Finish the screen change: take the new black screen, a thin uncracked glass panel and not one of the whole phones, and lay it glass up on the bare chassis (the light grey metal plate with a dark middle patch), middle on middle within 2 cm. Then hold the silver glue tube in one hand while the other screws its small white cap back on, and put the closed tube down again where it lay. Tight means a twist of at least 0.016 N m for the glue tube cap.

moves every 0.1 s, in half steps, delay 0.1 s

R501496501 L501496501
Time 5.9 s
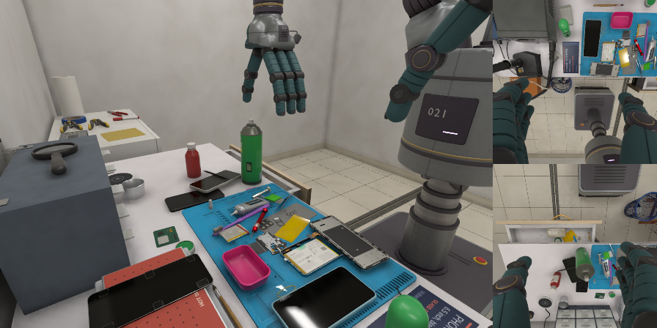C523 R517536456501600500553500415202t500381732i537616735m500616735r463616735e575370511 L578523327500600500447500585202t500620732i537383734m500383734r463383734e661369364

Li500497499r500497499
Li500483493r500483493
Li500472487r500472487
L503498500i500464478r500464478
Li500474482r500474482
R503498500 Li500481485r500481485
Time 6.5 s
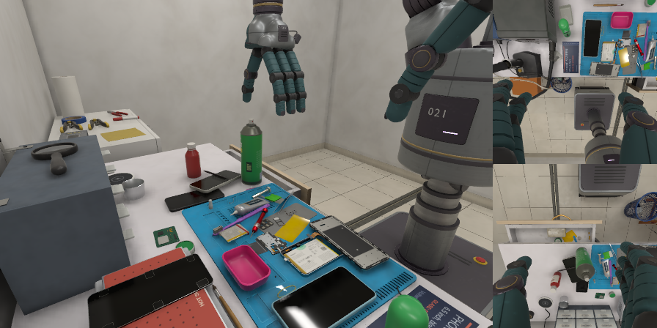C523 R517536456501600500553500415202t500381732i537616735m500616735r463616735e575370511 L578523327500600500447500585202t500619732i537346714m500383734r463346714e661369364

hold
hold
L500496503t500499500m500501500
R500498497500498500500t500506500i500494500m500494500r500494500 L494500509499500501500t500494500m500506500
R494502492500496500500t500511500i500489500m500489500r500489500 L483504517t500489500m500512500
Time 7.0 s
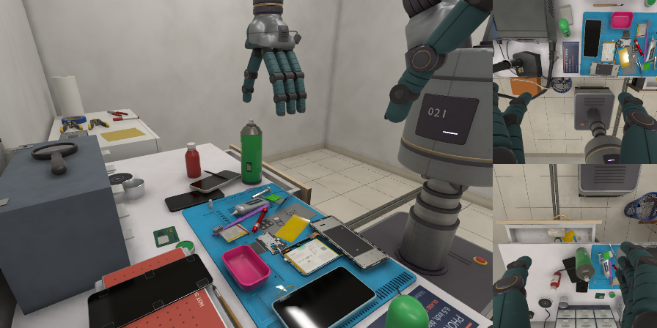C523 R517536456501600500553500415202t500383732i537614735m500614735r463614735e575371511 L577523328500600500447500585202t500617732i537336706m500386735r463336706e661369364

R487510482500492500500t500511500i500489500m500489500r500489500 L465510530497500506500t500489500m500512500
R480516472500488500500t500509499i500489499m500489499r500489499 L448516541496500507500t500491500m500511500
R474522461500482500500t500507499i500489499m500489499r500489499 L438520551494500509500t500493500m500511500
R470526454499480501500t500506500i500489500m500489500r500489500 L431520556496500510500t500494500m500511500
R468528449499480501500t500507500i500488500m500488500r500488500 L430522554496500510500t500494499m500511500
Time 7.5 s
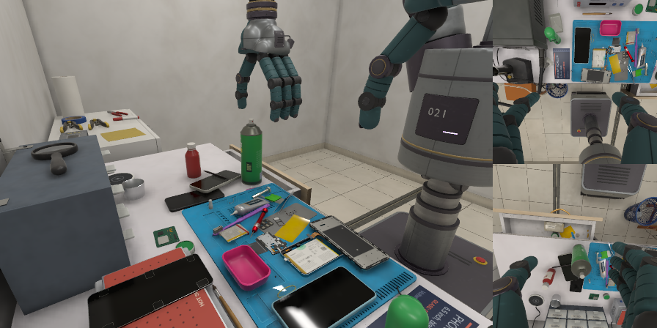C523 R511541448501600501563500422169t500397732i537595734m500595734r463595734e569378505 L564528338495600497447500585169t500603733i537336706m500406735r463336706e652371368

R468528449500480503500t500508500i500487500m500487500r500487500 L428524547494500511500t500493499m500511500
R467526448499480504500t500508500i500488500m500488500r500488500 L423526539494502511500t500492500m500511500
R468528449499482504500t500509499i500488500m500488500r500488500 L420526525496502513500t500491500m500511500
R467528451497484503500t500509499i500488500m500488500r500488500 L417526511496500513500t500491500m500512500e448544505
R468528449497484503500t500510500i500488500m500488500r500488500 L417528499496500513500t500491500m500512500e448550502
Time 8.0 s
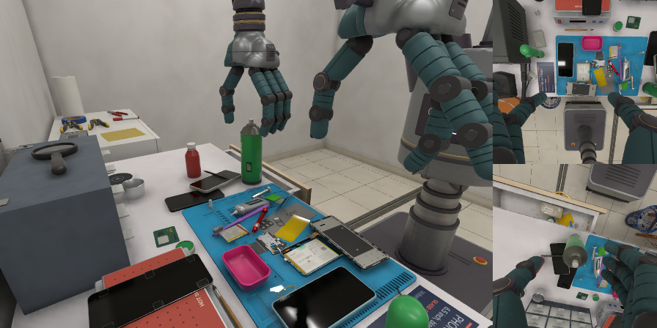C523 R502550435501600501575500434136t500410732i537575734m500575734r463575734e561390497 L543535346487599493447499585139t500591732i537336706m500423735r463336706e639378374

R467528451497484503500t500511500i500488500m500488500r500488500 L416528488494500511500t500491500m500512500e448554499
R467528451500484503500t500512500i500488500m500488500r500488500 L419528479494500511500t500490500m500512500
R467528451500484503500t500512500i500488500m500488500r500488500 L421528472496500513500t500490500m500512500
R468528447497486503500t500512500i500488500m500488500r500488500 L421530470496500513500t500490500m500512500
R468528449497486503500t500511500i500488500m500488500r500488500 L421528467494500514500t500490500m500512500
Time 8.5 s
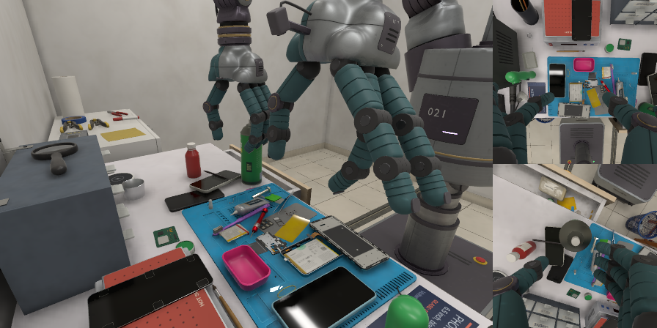C523 R493558422502600501584499446102t500426732i537556734m500556734r463556734e554404488 L522544341480598490447498585107t500578732i537336706m500442735r463336706e627392373

R467526451499486504500t500512500i500488500m500488500r500488500 L421526470493500513500t500490500m500512494
R468528452499484504500t500512500i500488500m500488500r500488500 L422526468493500513500t500490500m500512487
R470528451497484503500t500512500i500488500m500488500r500488500 L421528467494500511500t500489499m500504494
R468532452497486503500t500512500i500488500m500488500r500488500 L423532464494500511500t500488500m500502494
R468536452499486504500t500512500i500488500m500488500r500488500 L425534462493500513500t500488500
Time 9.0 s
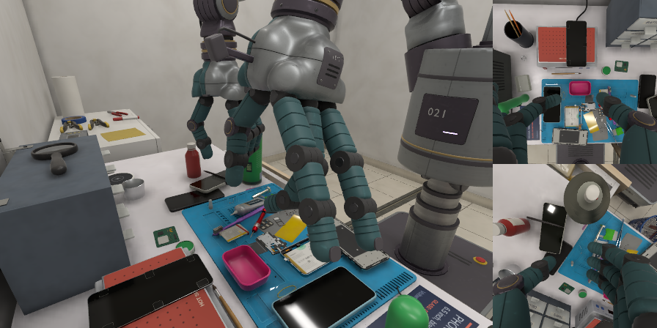C523 R484566410502600500591499458066t500444732i537538735m500538735r463538735e550420478 L501552333474596487448498585077t500562732i537336706m500456725r463336706e616410373

R471538455499488504500t500512500i500488500m500488500r500488500 L428536460494500514500t500488498e466598486
R474538458500488503500t500512500i500495500m500495500r500495500 L432536455496500513500t500488490
R477534463499490504500t500512500i500495500m500495500r500495500 L439538451494500511500t500499499i500500501m500502499r500500501
R483530469497492503500t500512500i500497500m500497500r500497500 L443536458494500511500t500498502i500504504m500505498r500504504
R489518480497494503500t500512500 L459526468t500496493i500500501m500499500r500500501
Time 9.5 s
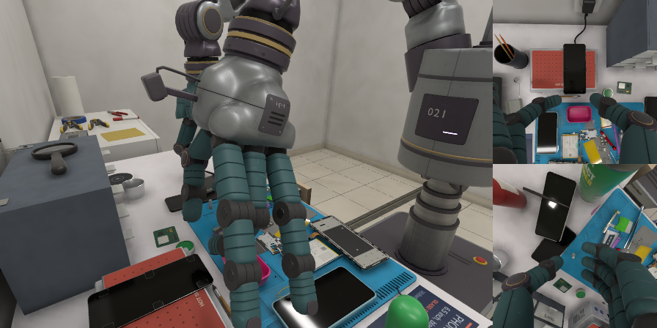C523 R477576400501600500594499467036t500461732i537526735m500526735r463526735e549438469 L483562323468593484448497586063t500552729i537337707m500460721r463337707e608435372

R494508489t500503500i500499500m500499500r500499500 L473512479496498507500t500495498i500501501m500502500r500501501
R499500493t500502499i500498500m500498500r500498500 L490502487496498507500t500494498i500504503m500505499r500504503
Rt500503500i500499500m500499500r500499500 Lt500500496i500499499m500498500r500499499
R503496500500500503500t500505500 Lt500500499i500496496m500499500r500496496
Lt500499499i500497497m500502499r500497497
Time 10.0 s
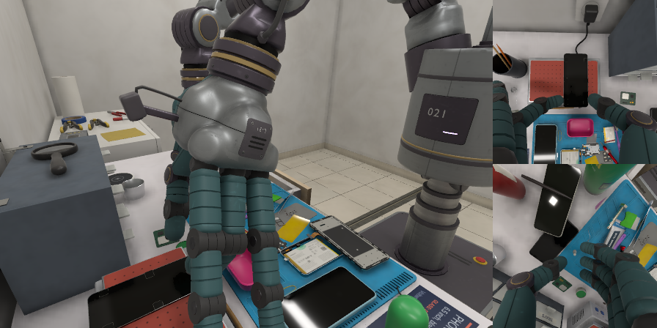C523 R476578398500600500595500468027t500469732i537524734m500524734r463524734e550440467 L479565320465592482448496585056t500545723i537341711m500460721r463341711e607441372

Rt500501500 Lt500500497i500494494m500497501r500494494
Rt500503498i500498499m500498499r500498499 Lt500500495i500494494m500497501r500494494
Rt500501500i500500499m500500499r500500499 Li500494494r500494494
R506492503t500503500i500499500m500499500r500499500 L507492501i500494494r500494494
Rt500506499i500498500m500498500r500498500 Lt500501500m500499500
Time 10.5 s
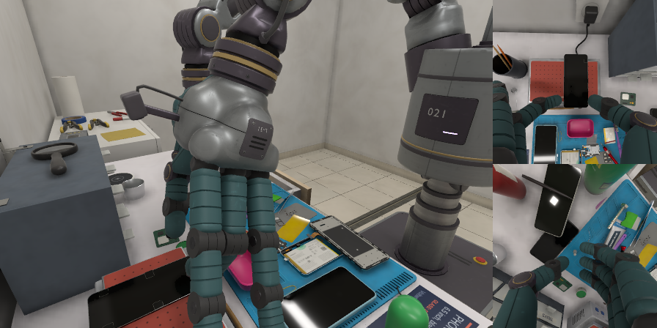C523 R476578398500600500595500468023t500472731i537523734m500523734r463523734e550440467 L479565320465592482448496585057t500544718i537343713m500458722r463343713e607440372

Rt500507497i500497499m500497499r500497499 Li500493494r500493494
Rt500499501i500502501m500502501r500502501 L504496501
Ri500503501m500503501r500503501
Li500496496r500496496
L504498501
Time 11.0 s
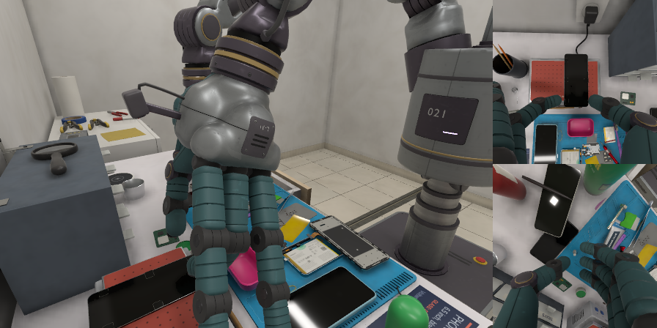C523 R476577398500600500595500468022t500474732i537524735m500524735r463524735e550439467 L479564320465592482448496585059t500545719i537338709m500458722r463338709e607439372

L503510503i500497497r500497497
L504524504500502500500i500495495r500495495
L506542506r500495495
L506544506
L504538504r500495495
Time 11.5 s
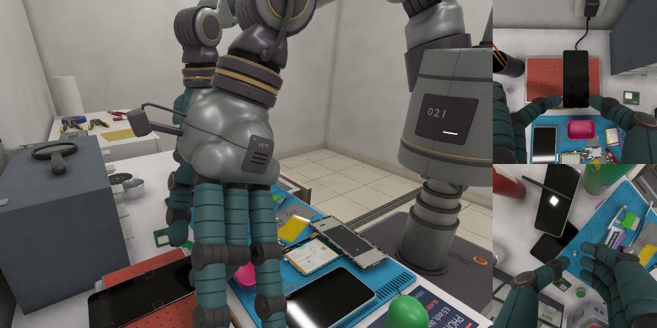C523 R476577398500600500595500468023t500473732i537524735m500524735r463524735e550439467 L480572321465592483449497586059t500545719i537339710m500458722r463339710e606445372

L503524503
L504514501
L504512504t500499500
L504514504t500499499
hold
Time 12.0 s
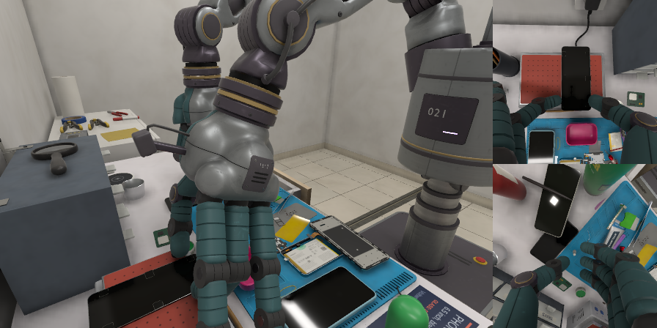C523 R477577398500600500595500468023t500473732i537524735m500524735r463524735e550439467 L479575321464592482448497586059t500545719i537339710m500458720r463339710e606448372

Lm500500502
hold
Li500497497m500502499r500496496
R501506499 Lt500495493m500505491
R501518499 Lt500494490
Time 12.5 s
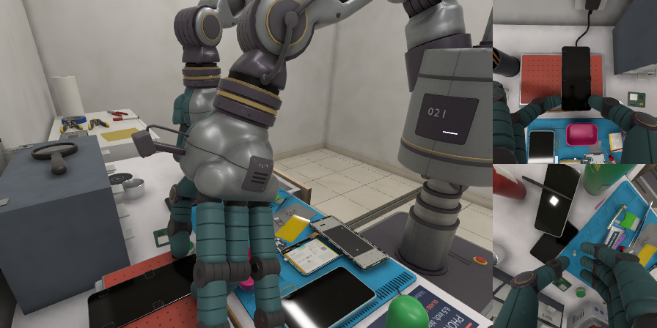C523 R476578398500600500595500468023t500473732i537524735m500524735r463524735e550440467 L479576321465592482448497586054t500543716i537340711m500461717r463340711e606449373

R501534499 Lt500496493m500501497
R501542499 Lt500496502i500497497m500509501r500497497
R503538497 L507498501t500489501i500501501m500519498r500501501
R503530497 Lt500482497i500505504m500528492r500506505
R501522499 Lt500480494i500509507m500529489r500509507
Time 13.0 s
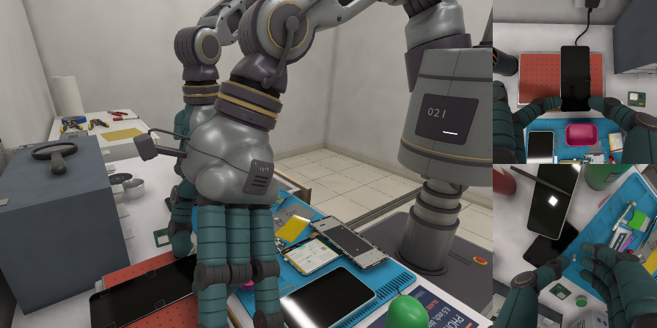C523 R476587397501600500595500468023t500473732i537524735m500524735r463524735e550449465 L479576321464592482448496586055t500544715i537344714m500460717r463344714e606448372

R501518501 Lt500479491i500510508m500530486r500510508
R501510501 Li500510507r500509506
R501502501 Lr500507505
L504506501499500499500
hold
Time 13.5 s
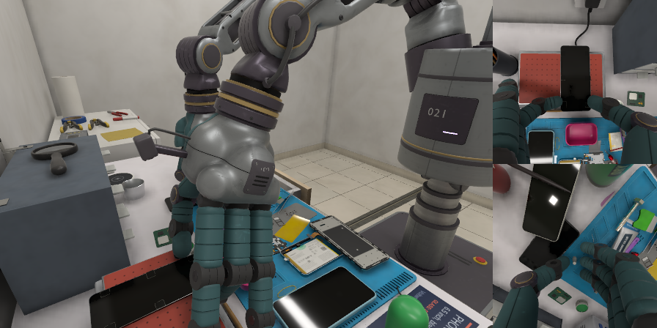C523 R476590397500600500595500468023t500473732i537524735m500524735r463524735e550450464 L480576321465592483448496585054t500542715i537362727m500460716r463357724e606449372

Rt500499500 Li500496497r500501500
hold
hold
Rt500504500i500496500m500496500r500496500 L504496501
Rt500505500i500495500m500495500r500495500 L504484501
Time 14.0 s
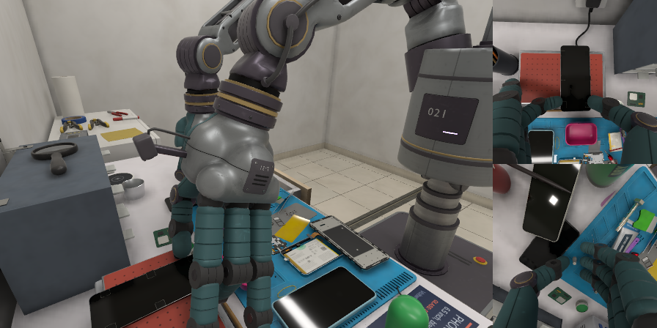C523 R476590397500600500595500468022t500473732i537524735m500524735r463524735e550450464 L480576321465592483448496585054t500542715i537365729m500460716r463362727e606449372

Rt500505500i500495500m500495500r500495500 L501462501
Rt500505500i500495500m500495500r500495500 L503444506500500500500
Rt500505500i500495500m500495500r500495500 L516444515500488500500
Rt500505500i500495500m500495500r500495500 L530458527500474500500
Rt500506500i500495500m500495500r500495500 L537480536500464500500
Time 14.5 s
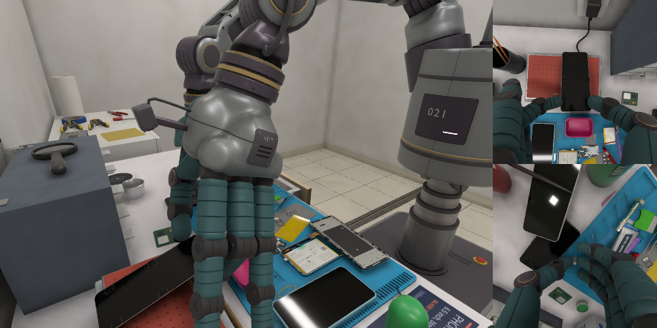C523 R476590397500600500595500468008t500480732i537516735m500516735r463516735e550450465 L482567323466592480441496581053t500542715i537365729m500461716r463365729e606435375

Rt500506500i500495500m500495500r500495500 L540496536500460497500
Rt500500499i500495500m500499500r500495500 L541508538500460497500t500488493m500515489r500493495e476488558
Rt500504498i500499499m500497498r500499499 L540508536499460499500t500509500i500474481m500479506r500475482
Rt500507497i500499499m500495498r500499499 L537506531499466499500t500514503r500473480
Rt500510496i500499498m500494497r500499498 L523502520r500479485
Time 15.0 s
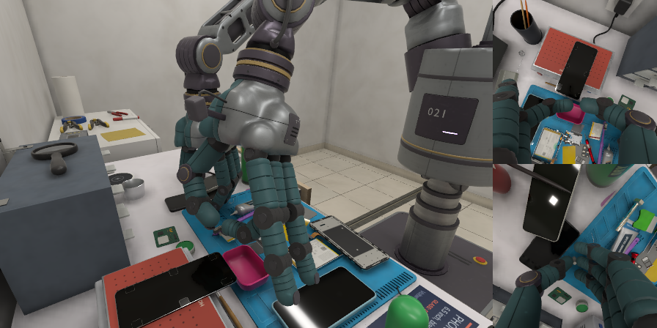C523 R476590397500600500595500468004t500482732i537511734m500515735r463511734e550450464 L492568332474592470417495556031t500531707i537348717m500472708r463350718e603424390

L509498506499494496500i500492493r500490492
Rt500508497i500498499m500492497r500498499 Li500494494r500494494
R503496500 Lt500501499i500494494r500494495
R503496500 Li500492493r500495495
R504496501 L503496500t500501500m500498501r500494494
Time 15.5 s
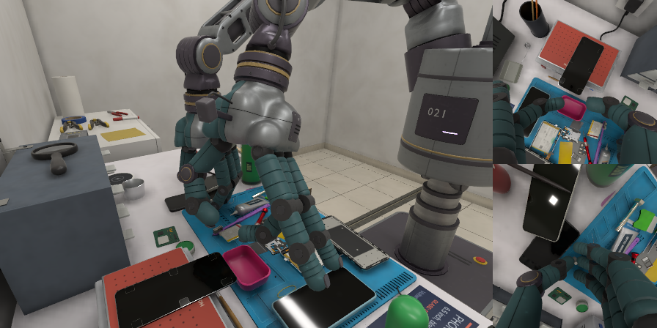C523 R476590397500600500595500468003t500484731i537508732m500516735r463508732e550450465 L493568332476592469416497554043t500538707i537343713m500466710r463340711e602425392

L501496496500504500500t500505508i500496496m500492511r500494495
L496496490500510500500t500506510i500494495r500494494
L487496479501518499500i500494494
L480496469504528499500t500504505i500494494m500499502r500496496
L477496461504534499500t500501502i500494495r500496497
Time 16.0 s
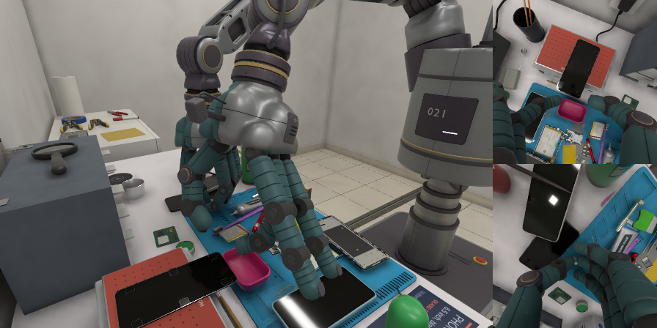C523 R476590397500600500595500468003t500484731i537508732m500516735r463508732e550450465 L490568329475593472423498564058t500544718i537340711m500457721r463340710e603429386

L477496458504536499500t500503502
L476496462506534500500t500499498
L476496462504534501500t500497497i500498498
R501496501 L478494465504530501500t500499499i500499499
L486498475504522501500
